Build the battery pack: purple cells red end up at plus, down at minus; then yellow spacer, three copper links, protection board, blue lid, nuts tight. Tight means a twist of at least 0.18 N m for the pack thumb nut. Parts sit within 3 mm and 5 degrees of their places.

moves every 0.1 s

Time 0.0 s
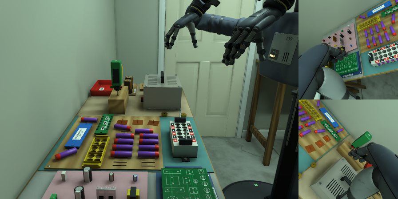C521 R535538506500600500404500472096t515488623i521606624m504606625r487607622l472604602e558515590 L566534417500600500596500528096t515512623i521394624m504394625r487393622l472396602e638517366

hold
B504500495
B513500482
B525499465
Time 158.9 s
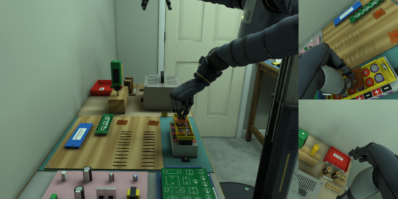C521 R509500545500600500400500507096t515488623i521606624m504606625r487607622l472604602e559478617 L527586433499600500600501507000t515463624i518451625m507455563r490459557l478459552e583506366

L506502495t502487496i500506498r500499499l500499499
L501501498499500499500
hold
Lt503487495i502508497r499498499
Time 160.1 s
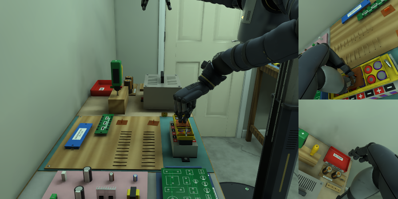C521 R509500546500600500400500507096t515488623i521606624m504606625r487607622l472604602e559478617 L528588432493600496599508514000t515460624i517449626m507455563r490457556l478458551e582509367

L501504500
L500504500
L500503500t502492497i501507497
L499502500t501497499i500502499
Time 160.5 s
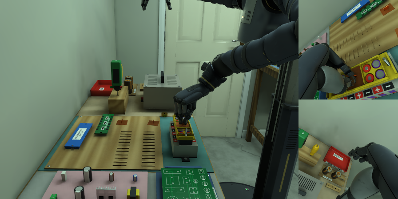C521 R509500546500600500400500507096t515488623i521606624m504606625r487607622l472604602e559477617 L528589432493600496599508514000t515461624i517449626m507455563r490457556l478458551e582510368

Lt500501500i500499500
Lt500502500i500498500
Lt500504500i500497500
Lt500505500i499496500
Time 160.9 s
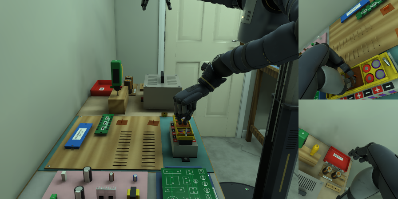C521 R509500546500600500400500507096t515488623i521606624m504606625r487607622l472604602e559478617 L528589432493600496599508514000t515463624i517447625m507455563r490457556l478458551e582510368

Lt500508500i499492500m500501505r500502504l501502502
Lt501508500m500501504l501503503
Lt500508501m500501507r500502507l500501504
Lt500507501m500500504r500500504l500501503
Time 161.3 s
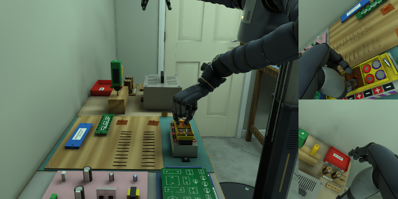C521 R509500546500600500400500507096t515488623i521606624m504606625r487607622l472604602e559478617 L528589432493600496599508514006t515469623i516440625m507456568r490459560l478461554e582510368

L501500500t500505501m500499504r500500503
Lm500500502r500500502l501500502
L500499500m500500502r500500502l501500502
L500494500t500502501m499500502r500500502
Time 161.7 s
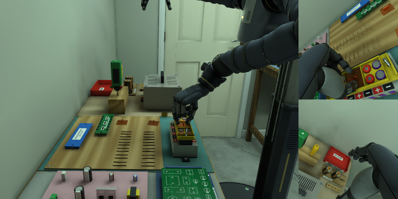C521 R509500546500600500400500507096t515488623i521606624m504606625r487607622l472604602e559478617 L528589432493600496599508514010t515472624i516439625m507456572r490459564l479461557e582510368

L498488504500501500500t500499501i499499500m499500503r500501503l500500503
L488489520501505499500t500495499i500503499m500500501r500501501l500500502
L476494538501509498500t500496500i499499500m500500501r500501501
L470500546501512498500i500499500
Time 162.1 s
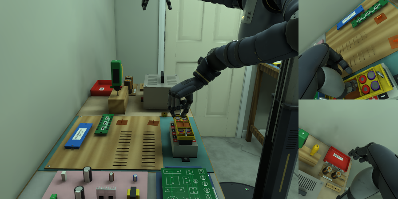C521 R509500545500600500400500507096t515488623i521606624m504606625r487607622l472604602e559478617 L523585440494600497600506507007t515470624i516440625m506456574r490460566l478461559e576512371

L470505548501513498500t500499500
L471510547501512498500e462517529
L472514544501512498500
L477519537501511498500
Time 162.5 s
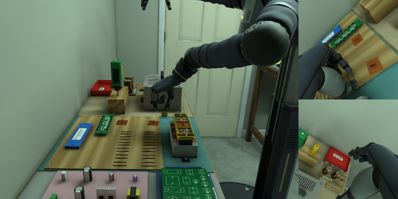C521 R509500546500600500400500507096t515488623i521606624m504606625r487607622l472604602e559477617 L510589460497600499599503489006t515469624i516438625m506456574r490460566l478461559e560520383

L483522529501509498500
L490520517501506499500
L495515507501504499500
L499508501
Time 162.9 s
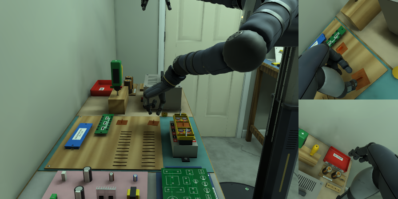C521 R509500546500600500400500507096t515488623i521606624m504606625r487607622l472604602e559477617 L505598469500600500598500479006t515469624i516438625m506456574r490460566l478461559e555525390

hold
L501500499500500501500
hold
L500500500
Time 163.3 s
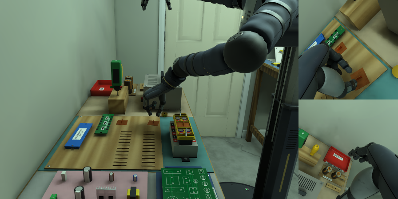C521 R509500546500600500400500507096t515488623i521606624m504606625r487607622l472604602e559477617 L505598469499600500598501478007t515469624i516438625m506456574r490460566l478461559e555525390

L500501500
L500507500
L500514500
L500515500500499499500
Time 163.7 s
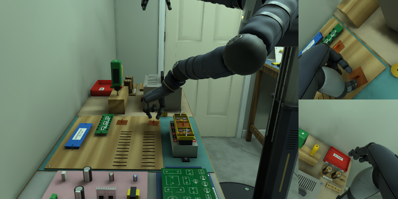C521 R509500546500600500400500507096t515488623i521606624m504606625r487607622l472604602e559477617 L505602469500600500598500478007t515469624i516438625m506456574r490460566l478461559e555527390

L500513501
L500509501500500500500
L500506500
hold
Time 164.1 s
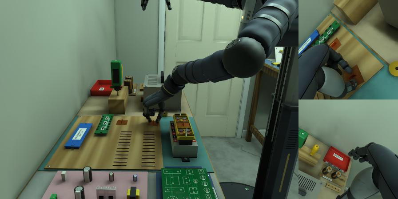C521 R509500546500600500400500507096t515488623i521606624m504606625r487607622l472604602e559477617 L505606469500600500598500478006t515469624i516438625m506456574r490460566l478461559e556529392

hold
Lt500496500i500503500
Lt500495500i500504500
Li500504500
Lt500496500i501505500
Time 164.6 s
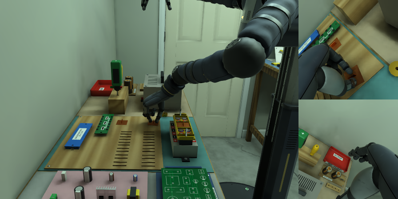C521 R509500546500600500400500507096t515488623i521606624m504606625r487607622l472604602e559477617 L505606469500600500598500479001t515464624i516441625m506456574r490460566l478461559e556529392

Lt500496500i501505500
Lt500496500i501505500
Lt500496500i501505500
Lt500496500i500504500
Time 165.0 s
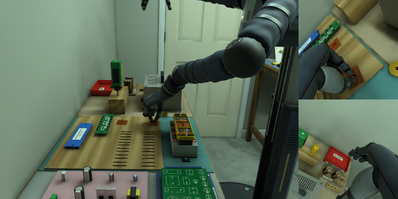C521 R509500546500600500400500507096t515488623i521606624m504606625r487607622l472604602e559477617 L505606469500600500598500479000t515461625i517446626m506456574r490460566l478461559e556529392

Lt500497499i500504499
Lt501493497i501508496m500500498r500499498l501500498
L500500500t501489495i502511495m500500497r500500497
L500494500t501487495i501508496m500500497l501499497e497495499
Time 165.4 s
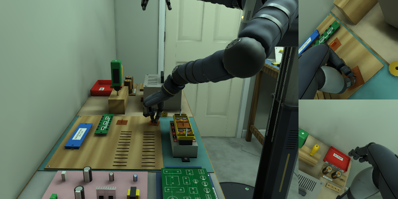C521 R509500546500600500400500507096t515488623i521606624m504606625r487607622l472604602e559477617 L505606469500600500598500479000t515462625i517450625m506456572r490460564l479461558e556529392

L501485499500499500500t501488496i501506497m500500497r500500497e497491496
L504469496500497500500i501505497m500500497r500500497l501500498e500486490
L508456492500495500500i501505497m500500497l500500498e503482485
L512452487500494500500i501505497m500500497r500500497l500500498e506479482
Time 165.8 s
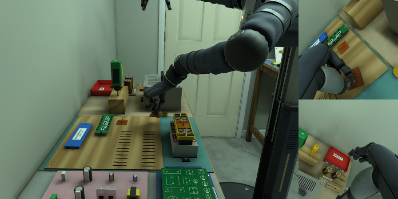C521 R509500546500600500400500507096t515488623i521606624m504606625r487607622l472604602e559478617 L507594467500600500598500483000t515462625i517450625m506456569r490460561l479460555e556523388

L515453484500494500500e509478481
L518455481500494500500i501505497m500500497r500499497l500499498e513478480
L521459478500494500500e516478480
L525467473499493500500t502487496i501505497m500500497r500499498l500499498
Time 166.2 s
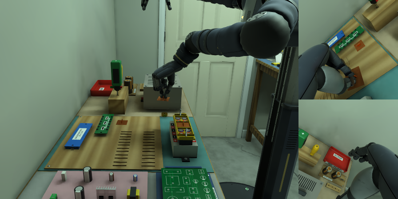C521 R509500546500600500400500507096t515488623i521606624m504606625r487607622l472604602e559478617 L514574459499600500600501492000t515462625i517450625m506456565r490459558l478459553e561514379

L528478469499493499500
L528503470500494499500
L524526475500494500500i501505497m500499499r500499499l500499499
L517537483500495500500
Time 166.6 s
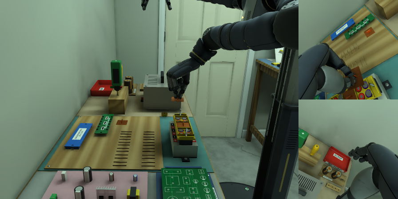C521 R509500546500600500400500507096t515488623i521606624m504606625r487607622l472604602e559478617 L526574447499600500600501502000t515462625i517450625m506456563r490459557l478459552e574509371

L510536489500495500500
L505527494500496499500i501505497r499499499
L503517497
L501508499
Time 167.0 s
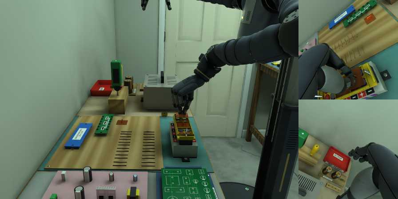C521 R509500546500600500400500507096t515488623i521606624m504606625r487607622l472604602e559478617 L529586443500600500600500507000t515462625i517450625m506455563r490458556l478458551e576513371

hold
hold
hold
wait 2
L500499500500498501500
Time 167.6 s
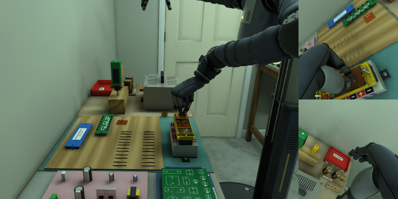C521 R509500546500600500400500507096t515488623i521606624m504606625r487607622l472604602e559478617 L529587443500600500600500507000t515462625i517450625m506455563r490458556l478458551e576513371

L499499500499496501500
L499500501
L499502501500499500500
L500504500
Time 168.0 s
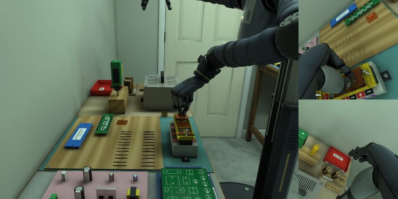C521 R509500546500600500400500507096t515488623i521606624m504606625r487607622l472604602e559478617 L528587443499600499599501511000t515462625i517450625m506455563r490458556l478458551e575515372

L501504499
L501504500
L500504500e497499501
L500504500t503487495i501504497r500499500
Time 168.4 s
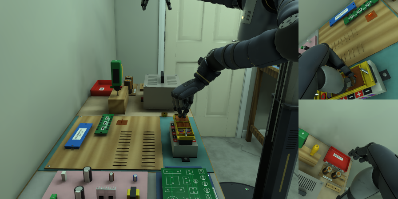C521 R509500546500600500400500507096t515488623i521606624m504606625r487607622l472604602e559478617 L529589443499600500599501511000t515462625i517450625m506455563r490458556l478458551e575515372

L499503500t502490497i500503499
Lt500497499i500502499r500500499
Lt500503501i500502500r500501500
Lt500504500i500501500
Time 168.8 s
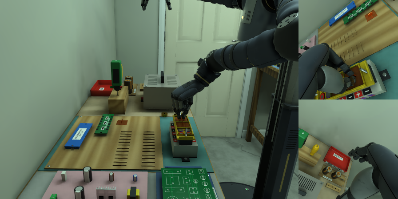C521 R509500546500600500400500507096t515488623i521606624m504606625r487607622l472604602e559478617 L528589443499600500599501511000t515461624i516447626m506455563r490457556l478458551e574515372

Lt500505500i500499500
Lt500505500i499497501
Lt500508500i499490500m500501505r500501504l500502504
Lt500508500m500500506l500501503
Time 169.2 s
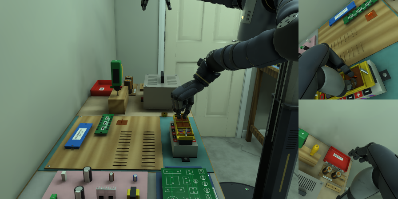C521 R509500546500600500400500507096t515488623i521606624m504606625r487607622l472604602e559478617 L528589443499600500599501511002t515467624i516446626m506455564r490458557l478459552e574515372

Lm500500506r500501507l501502506
L500500500t501500500m500499504l501500503
Lt501495500i500499500m500500502r500501504l500500503
Lt500495500m500500502r500500502l500500502
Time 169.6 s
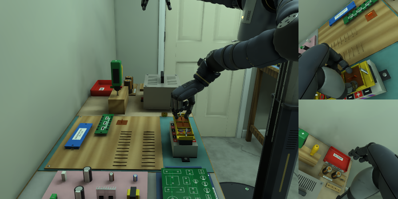C521 R509500546500600500400500507096t515488623i521606624m504606625r487607622l472604602e559478617 L528589443499600500599501511009t515471624i516439626m506455570r490460564l478460557e574515372

L500498500m500500502r500500502
L500494500r500500502
L498489501t500501500i500499500m500500501l501500501
L483487508500501500500m500501501
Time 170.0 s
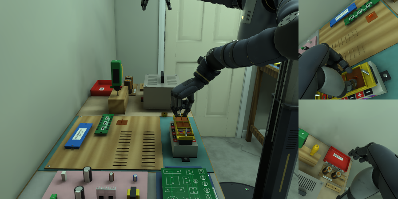C521 R509500546500600500400500507096t515488623i521606624m504606625r487607622l472604602e559478617 L528587443499600500599501511006t515468624i516438626m506455572r490460566l478460558e574514372

L467488516500503500500l500501501
L457494521500504500500m500501501l500501501
L454500523500503500500m500501501e469508521
L455505523500503500500e469507523
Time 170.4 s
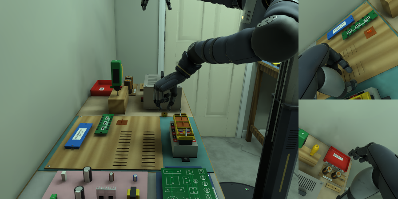C521 R509500546500600500400500507096t515488623i521606624m504606625r487607622l472604602e559478617 L511584452500600500600501506007t515469624i516438626m506456574r490460566l478461560e563517379

L455507522500504500500
L456508521500504500500
L456510521500503501500
L456512521501503501500
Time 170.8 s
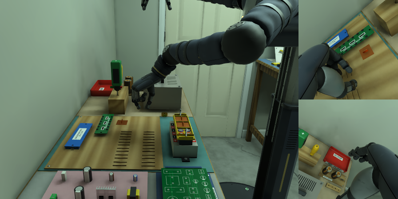C521 R509500546500600500400500507096t515488623i521606624m504606625r487607622l472604602e559477617 L492588461500600499600500501007t515469624i516438626m506457574r490460566l478461560e552521390

L458515521501504500500e477506530
L463517518500503500500
L470517514500502501500
L482515509500502501500
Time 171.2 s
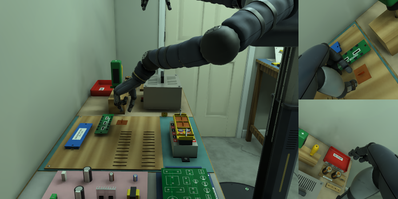C521 R509500546500600500400500507096t515488623i521606624m504606625r487607622l472604602e559477617 L477594468500600500600500497007t515469624i516438626m506457574r490460566l478461560e543524403

L492512504
L498507501
hold
hold
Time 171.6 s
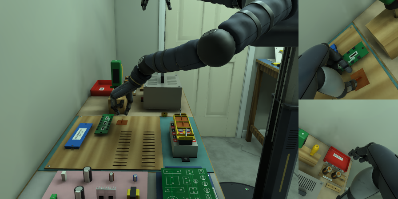C521 R509500546500600500400500507096t515488623i521606624m504606625r487607622l472604602e559477617 L473598470500600500600500495007t515469624i516438626m506457574r490460566l478461560e543525405

hold
L500508499
L500515499500501500500
L500516500
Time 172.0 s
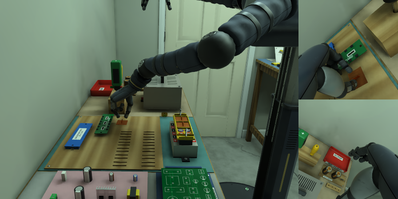C521 R509500546500600500400500507096t515488623i521606624m504606625r487607622l472604602e559478617 L473601470500600500600500495007t515469624i516438626m506457574r490460566l478461560e543527406

L500513500
L501509500
L500505499
L500503500
